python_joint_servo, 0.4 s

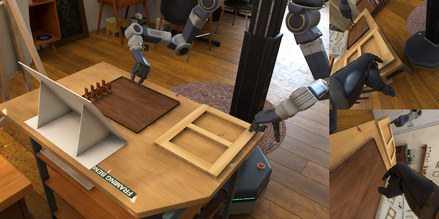R joints 77 31 -51 90 72 -91 -115, 467 -336 96, 59 0 -81, 0 100 0, 12, tips 15 28 125, 15 65 126, 7 44 74, -10 40 66, -22 39 59. L joints 80 36 -78 95 69 -98 -81, 366 259 34, 0 8 -100, 0 100 8, 67, tips 15 10 124, 15 -102 125, 6 -44 74, -10 -40 66, -21 -39 60. Torso joints 579. Base. Camera 1358 513 778, -66 -50 -56, -62 78 3
right.servo_j([1.352, 0.540, -0.891, 1.578, 1.265, -1.582, -2.015])
right.gripper.move(0.012)
right.move_thumb(0.015, 0.028, 0.125)
right.move_index(0.015, 0.065, 0.126)
right.move_middle(0.007, 0.044, 0.074)
right.move_ring(-0.010, 0.040, 0.066)
right.move_little(-0.022, 0.039, 0.059)
left.servo_j([1.402, 0.628, -1.362, 1.666, 1.199, -1.707, -1.414])
left.gripper.move(0.067)
left.move_thumb(0.015, 0.010, 0.124)
left.move_index(0.015, -0.102, 0.125)
left.move_middle(0.006, -0.044, 0.074)
left.move_ring(-0.010, -0.040, 0.066)
left.move_little(-0.021, -0.039, 0.060)
torso.move(0.579)
base.move(0.000, 0.000, 0.000)

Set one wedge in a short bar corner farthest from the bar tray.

right.servo_j([1.419, 0.680, -0.740, 1.226, 1.477, -1.587, -2.489])
right.move_index(0.015, 0.066, 0.126)
right.move_little(-0.021, 0.039, 0.060)
left.servo_j([1.400, 0.627, -1.364, 1.667, 1.193, -1.704, -1.411])
left.gripper.move(0.068)
left.move_thumb(0.015, 0.009, 0.124)
left.move_index(0.016, -0.103, 0.125)
